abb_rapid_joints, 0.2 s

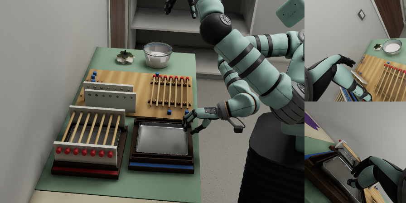R joints 105 -3 -86 100 60 -117 145, 377 238 80, 46 19 -87, 80 34 50, 15, tips 13 26 105, 17 53 105, 4 53 106. L joints 133 35 -72 72 124 -115 105, 536 -31 368, 0 0 -100, -100 0 0, 81, tips 13 10 103, 19 -89 104, 4 -90 105. Torso joints 195. Base. Camera 76 1297 890, 32 -78 -54, -91 -41 4
T_ROB_R: MoveAbsJ [105.5,-2.8,-85.6,99.8,60.5,-117.5,144.8], vmax, fine, tool0;
T_ROB_R: g_MoveTo 14.7;
T_ROB_R: Set_thumb [12.7,25.7,104.5];
T_ROB_R: Set_index [17.4,53.0,105.1];
T_ROB_R: Set_middle [4.0,53.1,105.8];
T_ROB_L: MoveAbsJ [132.6,34.6,-72.1,72.1,124.3,-115.3,104.7], vmax, fine, tool0;
T_ROB_L: g_MoveTo 80.6;
T_ROB_L: Set_thumb [12.7,10.3,103.3];
T_ROB_L: Set_index [18.6,-88.8,104.4];
T_ROB_L: Set_middle [4.1,-89.5,105.3];
Set_torso [195.4];
Set_base [0.0,0.0,0.0];

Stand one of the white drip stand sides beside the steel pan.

T_ROB_R: g_MoveTo 14.6;
T_ROB_R: Set_thumb [12.8,25.4,103.7];
T_ROB_R: Set_index [17.5,53.0,105.1];
T_ROB_R: Set_middle [4.0,53.2,105.7];
T_ROB_L: Set_index [19.8,-89.0,104.3];
T_ROB_L: Set_middle [5.6,-89.5,105.3];
Set_base [0.1,0.0,0.0];
